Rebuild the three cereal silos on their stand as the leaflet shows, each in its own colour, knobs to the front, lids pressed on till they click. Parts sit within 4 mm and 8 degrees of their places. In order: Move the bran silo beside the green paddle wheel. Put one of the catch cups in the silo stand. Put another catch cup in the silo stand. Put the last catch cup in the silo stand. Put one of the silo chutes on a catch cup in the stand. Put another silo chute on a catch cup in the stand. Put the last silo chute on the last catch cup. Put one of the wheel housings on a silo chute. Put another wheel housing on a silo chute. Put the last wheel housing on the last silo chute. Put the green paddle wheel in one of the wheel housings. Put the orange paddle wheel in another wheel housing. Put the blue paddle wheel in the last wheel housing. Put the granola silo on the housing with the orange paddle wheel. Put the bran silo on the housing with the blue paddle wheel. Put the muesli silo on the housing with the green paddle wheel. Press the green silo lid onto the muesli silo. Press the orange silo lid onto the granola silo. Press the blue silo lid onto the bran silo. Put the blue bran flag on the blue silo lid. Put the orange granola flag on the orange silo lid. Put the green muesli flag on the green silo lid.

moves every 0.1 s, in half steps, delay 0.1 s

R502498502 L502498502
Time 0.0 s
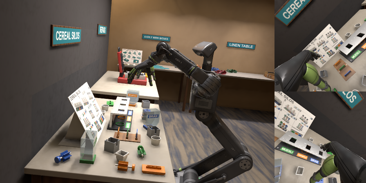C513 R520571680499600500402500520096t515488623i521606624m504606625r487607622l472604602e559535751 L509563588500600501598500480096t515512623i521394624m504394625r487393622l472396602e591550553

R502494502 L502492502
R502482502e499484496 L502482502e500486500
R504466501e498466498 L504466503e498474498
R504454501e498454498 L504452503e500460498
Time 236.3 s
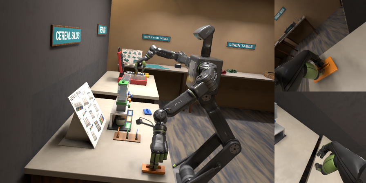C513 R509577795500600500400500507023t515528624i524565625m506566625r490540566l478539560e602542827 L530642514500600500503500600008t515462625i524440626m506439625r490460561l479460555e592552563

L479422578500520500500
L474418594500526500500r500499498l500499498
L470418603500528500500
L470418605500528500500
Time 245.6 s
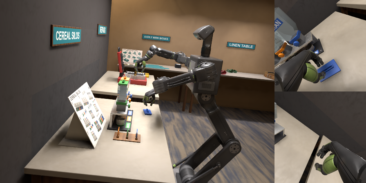C513 R510577796500600500400500507023t515528624i524565625m506566625r490540566l478539560e602543827 L532632730501600500600499510021t515471624i523435625m506435625r490460566l478461560e544578656

L498552494t500494499i500503500m500503500r500500498l501500499e532558493
L500542496t501490497i499505499m500505498r500500497l501500497e528546496
L502526498t500504501i500499501m500500501r500500501l500500501e518528500
L502510498i501497501e510512502
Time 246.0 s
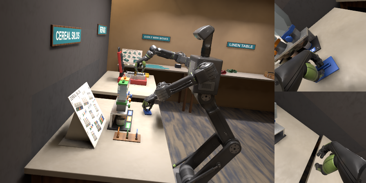C513 R510577796500600500400500507023t515528624i524565625m506566625r490540566l478539560e602543827 L532642729500600500600500509010t515463623i523439625m506438624r490460563l479461557e549590654

Lt500508502i501497501m500497502l500500502
Li501496501m500497501
hold
Lt499504501
Li501496500
Lt499503500m501497501
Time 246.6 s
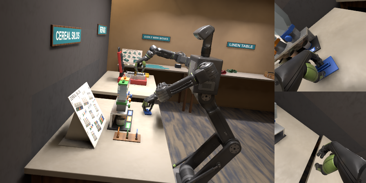C513 R510577796500600500400500507023t515528624i524565625m506566625r490540566l478539560e601543827 L532642729500600501600500509019t515470625i524437625m506436625r490459566l479461560e551591654

hold
hold
Li500500501
Lt500496500i499503500m500503500
Lt500495500i499505500m500504500
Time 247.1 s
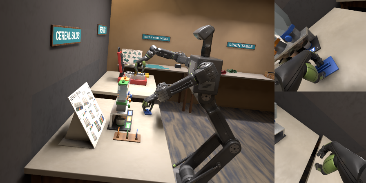C513 R510577796500600500400500507023t515528624i524565625m506566625r490540566l478539560e601543827 L532643729500600501600500510022t515472624i524434625m507436625r490459566l479461560e551591654

Lt500495500i499506500m500505500
Lt500494500i500506500m500505500
Lt500495500i500507500m500505500
Lt500497500i500507499m499500500
